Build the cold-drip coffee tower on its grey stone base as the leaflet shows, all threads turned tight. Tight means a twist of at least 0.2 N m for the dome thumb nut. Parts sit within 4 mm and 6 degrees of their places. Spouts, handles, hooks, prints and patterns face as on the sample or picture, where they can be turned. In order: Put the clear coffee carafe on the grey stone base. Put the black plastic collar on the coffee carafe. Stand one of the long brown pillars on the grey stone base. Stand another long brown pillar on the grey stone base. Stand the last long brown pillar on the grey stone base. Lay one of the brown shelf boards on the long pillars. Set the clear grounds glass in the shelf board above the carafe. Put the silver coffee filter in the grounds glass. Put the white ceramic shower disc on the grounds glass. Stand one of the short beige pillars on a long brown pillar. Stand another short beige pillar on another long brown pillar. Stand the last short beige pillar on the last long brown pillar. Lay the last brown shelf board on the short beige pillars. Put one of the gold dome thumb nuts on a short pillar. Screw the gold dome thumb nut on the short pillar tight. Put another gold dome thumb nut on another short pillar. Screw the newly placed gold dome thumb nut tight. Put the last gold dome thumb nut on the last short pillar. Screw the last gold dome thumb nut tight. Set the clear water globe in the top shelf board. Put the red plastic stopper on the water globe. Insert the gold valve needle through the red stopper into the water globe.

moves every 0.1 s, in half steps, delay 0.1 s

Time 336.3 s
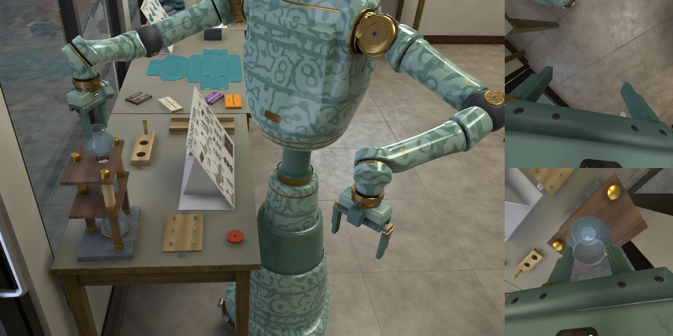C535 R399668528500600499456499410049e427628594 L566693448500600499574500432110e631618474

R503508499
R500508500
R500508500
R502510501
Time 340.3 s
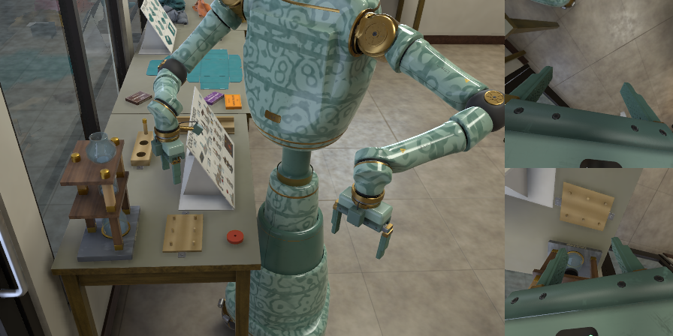C535 R452706525500600500559500419070e446657597 L566693448500600499574500432110e631618474

R579574497500448500500
R579574497500450500500
R579576497498452499500
R579576497497452501500
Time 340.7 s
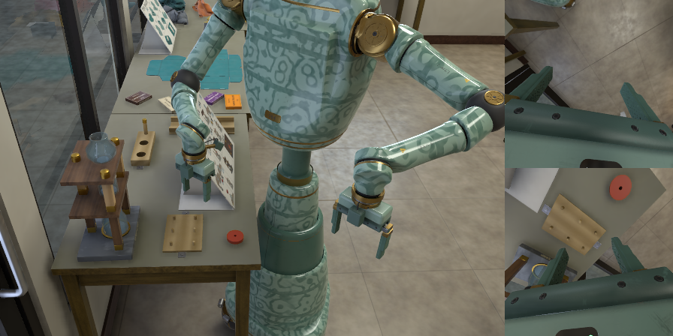C535 R467721524500600500583500444070e454663595 L566693448500600499574500432110e631618474

R579574497499454502500
R578576498500456500500
R568576497498460499500
R553576497498466499500
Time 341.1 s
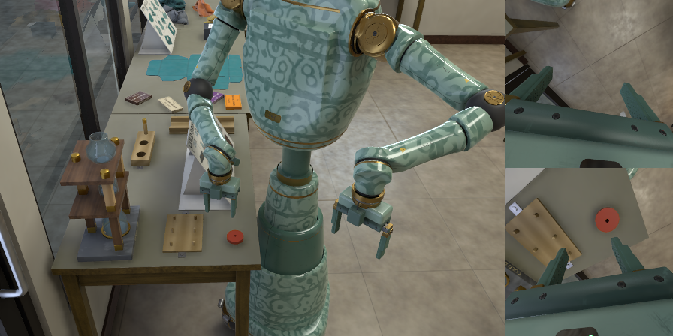C535 R486740523500600500598500480070e467668589 L567693448500600499574500432110e631618474

R533562499500476500500
R514542499500486500500
R504522500498494499500
hold
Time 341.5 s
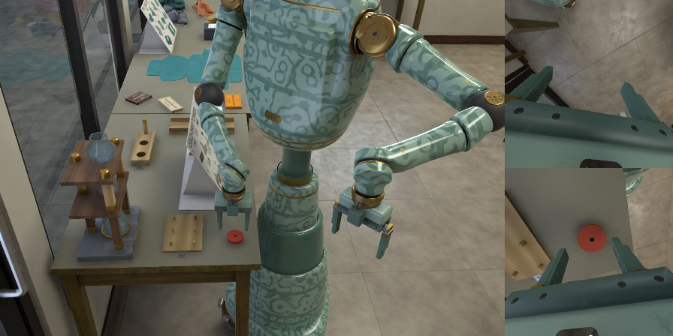C535 R493752523500600500600500495070e472668586 L567693448500600499574500432110e631618474

hold
hold
R504518500
R509536501
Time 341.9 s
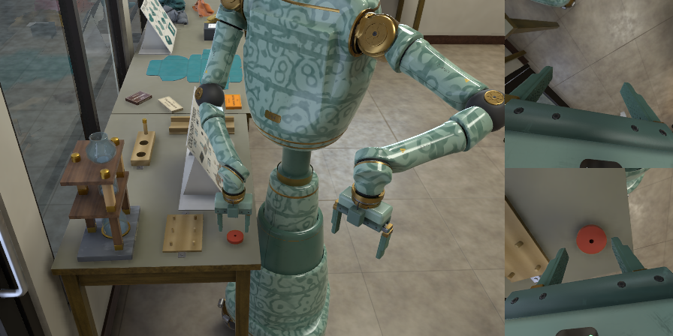C535 R493753523500600499600500496070e473669586 L566693448500600499574500433110e631618474

R506538501502500501500
R502530501
R500518500
hold
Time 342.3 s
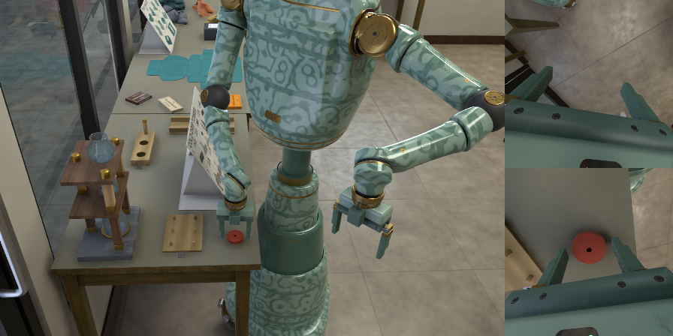C535 R494761523499600501600501496070e478668582 L567693448500600499574500432110e631618474

hold
R500498500
R500498500500500500460
R500498500500500500460
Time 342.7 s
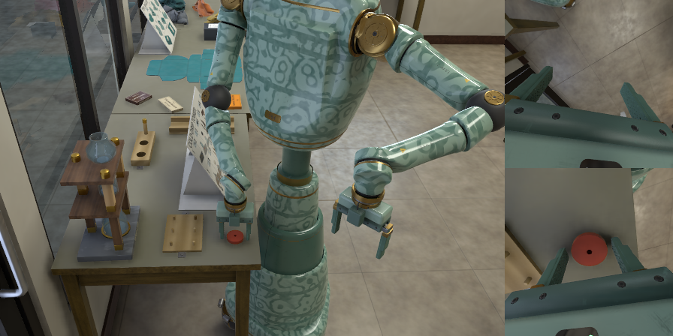C535 R494761523500600500600501496053e478668582 L566693448500600499574500433110e631618474

R500500500500500500460
R500500500500500500490
R500498500500500500490
R500486500500500500490
R499472502
R495454501500502500500
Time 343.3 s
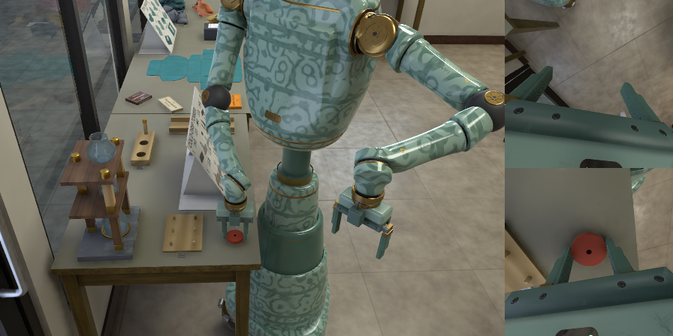C535 R494760523499600500600501496053e477668583 L566693448500600499574500432110e631618474

R485438502
R473422502500502500500
R462410500501504498500e445488521
R455404501501504498500e444482515
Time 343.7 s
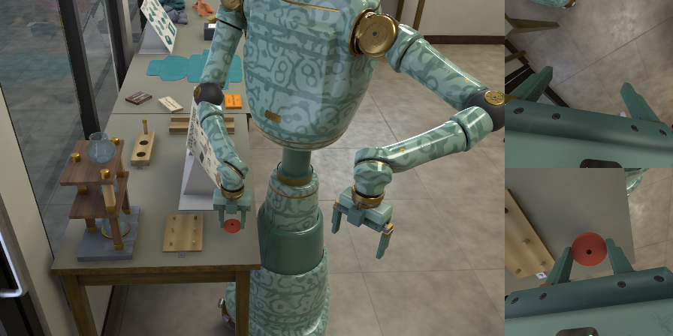C535 R490744523500600500600500494053e467668589 L566693448500600499574500432110e631618474

R452404501502504501500e449480514
R452406501502506501500e453476509
R451406500
R451406500501504498500
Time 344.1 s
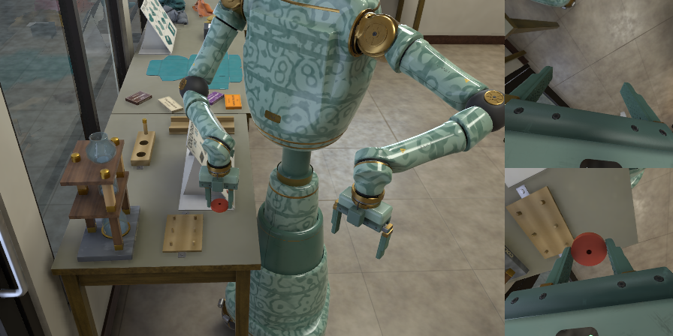C535 R481726523500600500600500491053e458664592 L566693448500600499574500433110e631618474

R450406502501506498500
R450406502502506501500
R452406501502504501500
R452404501500504500500
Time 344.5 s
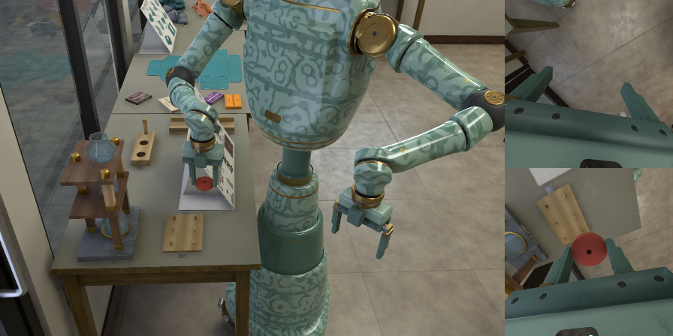C535 R470706523500600500599500487053e448657592 L566693448500600499574500433110e631618474

R451404500501506498500
R451406500503506499500e454438491
R448406501502506501500e458436493
R445410502500506500500
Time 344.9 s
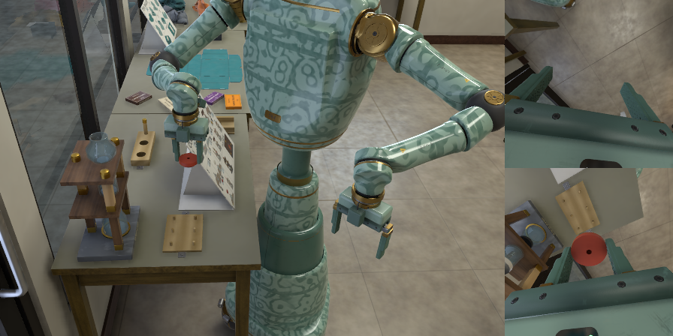C535 R460685524500600500599500483053e437644591 L566693448500600499574500432110e631617474

R438416502501506498500
R426426502
R417436501500504500500
R410450501500506500500e483466508
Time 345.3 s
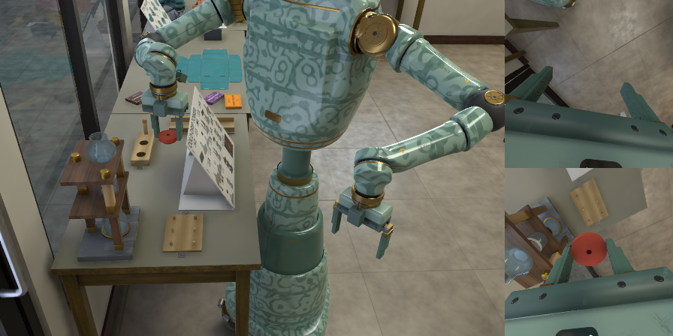C535 R444666524501600500598499479053e427628592 L566693448500600499574500433110e631617474

R403464502500506500500e490480505
R398480501499506502500e493488503
R396492502e498494499
R394498501501504503500e505500489
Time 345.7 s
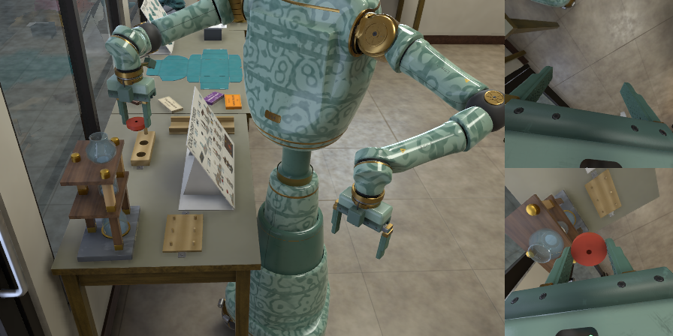C535 R422659524501600500597499475053e426624593 L566693448500600499574500432110e631617474

R397506500501504503500
R413520501499504502500
R432532501499504502500
R461536502
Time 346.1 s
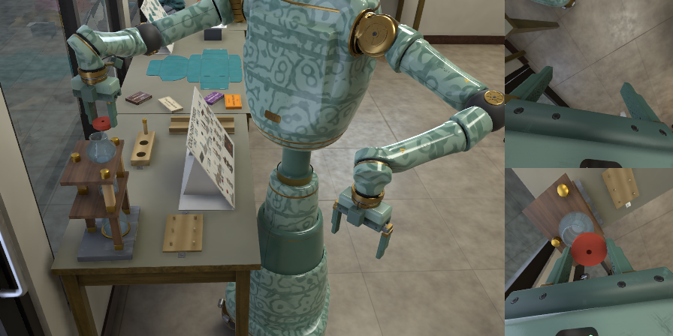C535 R402661524502600500596498472053e428625588 L566693448500600499574500432110e631618474

R487530502
R498518499
R500506500
hold
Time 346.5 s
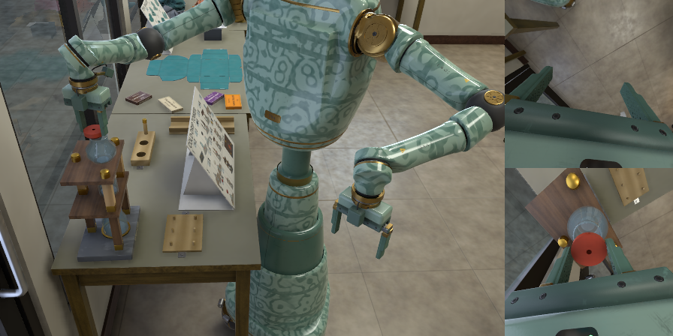C535 R398667524501600500596499471053e429627588 L566693448500600499574500432110e631618474

hold
R502500504
R503502507
R504504509
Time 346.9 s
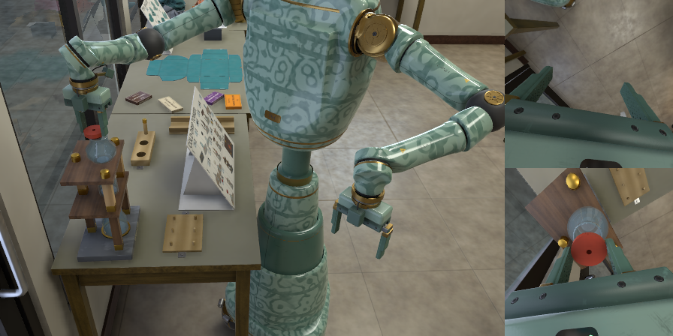C535 R398667525501600500596499471053e428627588 L566693448500600499574500432110e631618474

R505504510
R505504510502500501500
R503504511
R502506508
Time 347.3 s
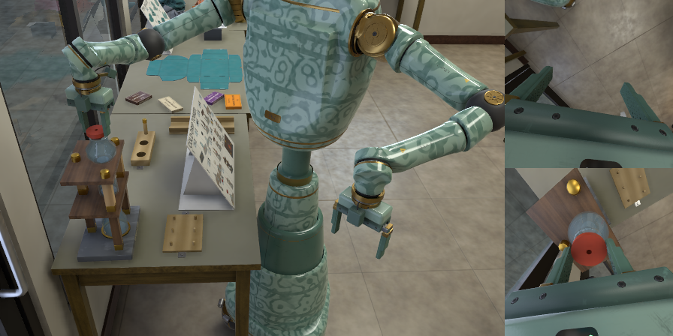C535 R399668527500600501596500471053e428629591 L566693448500600499574500432110e631618474

R502508504
R501510503
R502510501
R502510501
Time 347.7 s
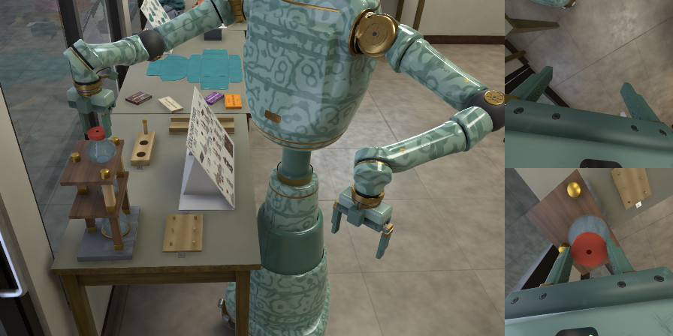C535 R399670528500600501596500471053e428630592 L566693448500600499574500432110e631618474

R502514501
R500516500
R500518500
R502516501
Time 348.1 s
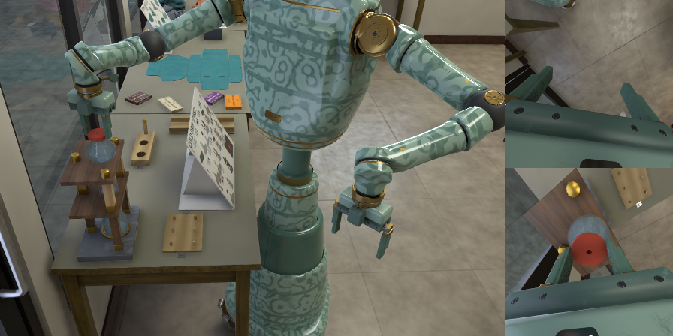C535 R399671528500600501596500471053e428630592 L567693449500600499574500432110e631618474

R502516501
R500500500
hold
hold
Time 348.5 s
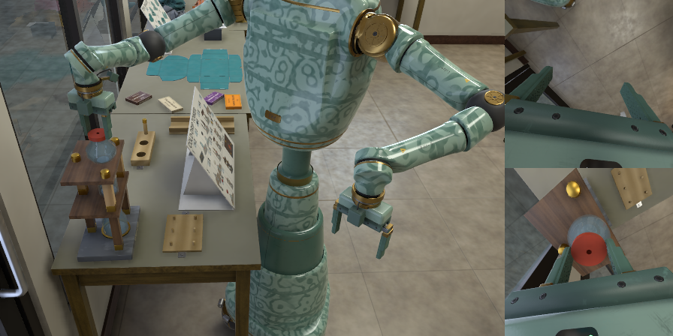C535 R399671527500600501596500471053e428630592 L566693448500600499574500432110e631618474

hold
hold
hold
R502500501500500500512
hold
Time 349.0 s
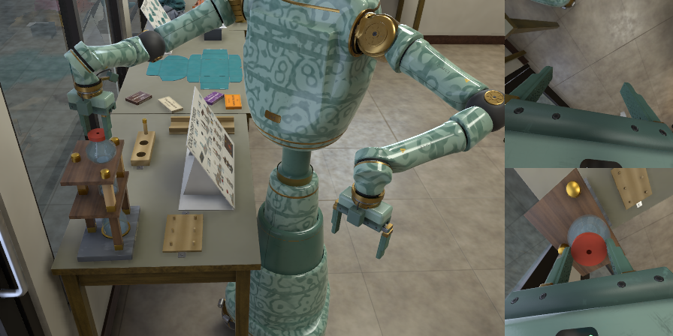C535 R399671528500600501596500471053e428630592 L566693448500600499574500432110e631618474

hold
hold
R499492502
R499476502
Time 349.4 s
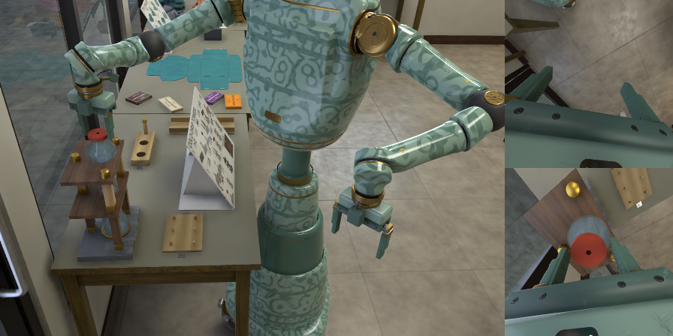C535 R400671528500600501596500471065e428631592 L566693448500600499574500433110e631618474

R500466512
R501468529500496500500
R500486554500494500500
R499512579500492500500
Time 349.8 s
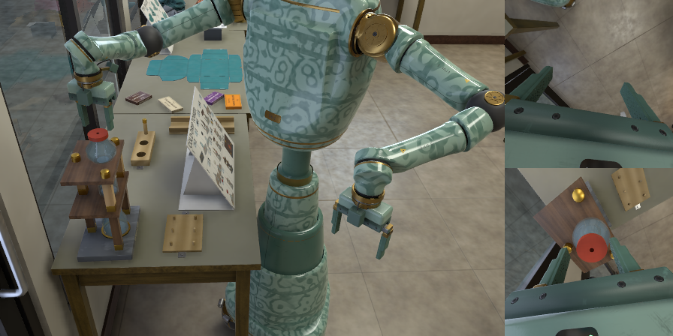C535 R400665532500600500596501473065e426628595 L566693448500600499574500433110e631618474

R497530594501492498500
R498540599501490498500
R500544600499490497500e511530598
R501546602501488498500
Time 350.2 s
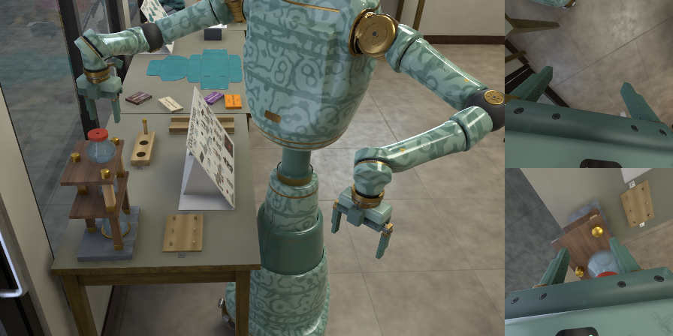C535 R399672552500600500598500480065e424632614 L566693449500600499574500432110e631618474

R500546603500488500500
R499546602500488500500
R499544602501488498500
R500544600501488498500
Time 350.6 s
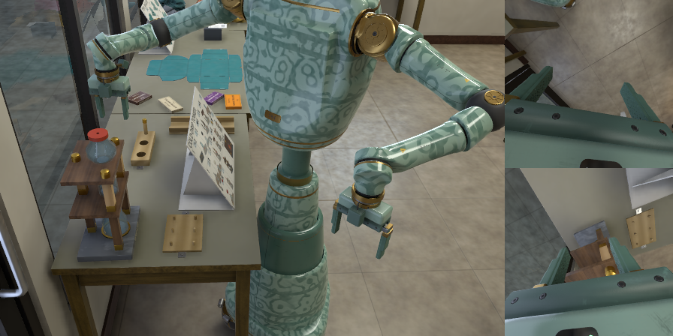C535 R399682574500600500599500489065e429635636 L566693449500600499574500432110e631617474

R500544600500488500500
R500546603500488500500e532472583
R500546603500488500500
R500546603501488498500
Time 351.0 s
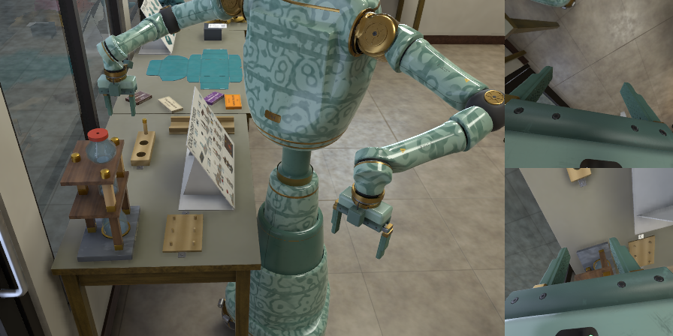C535 R399693599500600500600500499065e437628660 L566693448500600499574500433110e631617474

R501544602501486498500
R501544602500486500500e525454551
R502546600500488500500e537490543
R501546602500488500500
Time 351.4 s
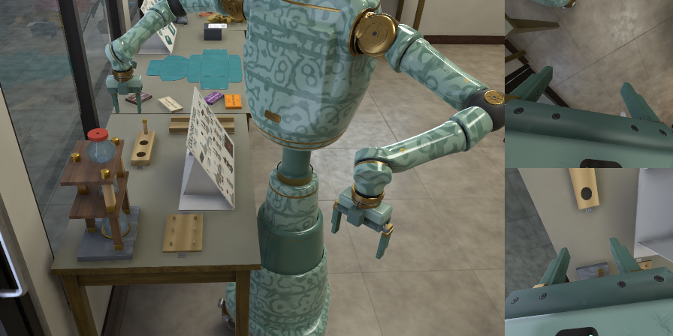C535 R399702620500600499600500510065e443620671 L566693448500600499574500433110e631617474

R499546605500488500500
R501546606503488499500
R503546603503488499500
R501546602502488501500
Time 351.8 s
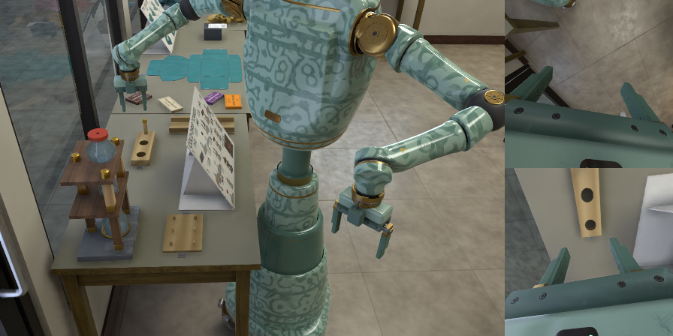C535 R398712643501600500598499519065e454627678 L566693449500600499574500433110e631617474

R500548600500490500500
R501548599500490500500
R501552590500490500500
R501560575502490501500
